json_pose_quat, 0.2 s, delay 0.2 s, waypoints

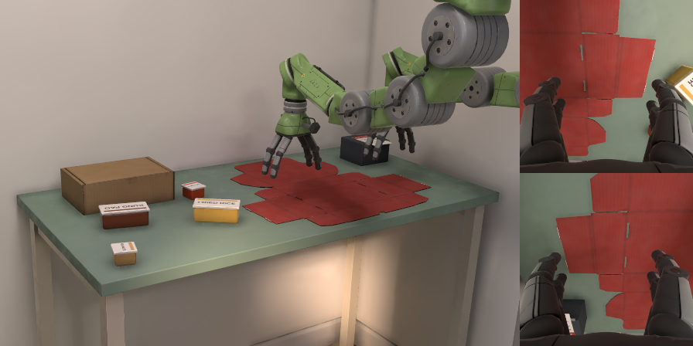R 649 -210 112, 0 0 -100, -3 100 0, 126, tips 18 -74 147, 18 74 147, -18 74 147, -18 -74 147. L 646 141 111, -1 0 -100, -4 100 0, 126, tips 18 74 147, 18 -74 147, -18 -74 147, -18 74 147. Base. Camera -756 1195 634, 79 -54 -30, -55 -83 3
{"right": {"position": [0.649, -0.210, 0.112], "rotation": [0.001, -0.017, 1.000, -0.002], "gripper": 0.126, "thumb": [0.018, -0.074, 0.147], "index": [0.018, 0.074, 0.147], "middle": [-0.018, 0.074, 0.147], "ring": [-0.018, -0.074, 0.147]}, "left": {"position": [0.646, 0.141, 0.111], "rotation": [0.003, 0.022, -1.000, -0.002], "gripper": 0.126, "thumb": [0.018, 0.074, 0.147], "index": [0.018, -0.074, 0.147], "middle": [-0.018, -0.074, 0.147], "ring": [-0.018, 0.074, 0.147]}, "base": [0.000, 0.000, 0.000]}

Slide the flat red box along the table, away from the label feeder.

{"right": {"position": [0.651, -0.211, 0.054]}, "left": {"position": [0.648, 0.140, 0.052]}}
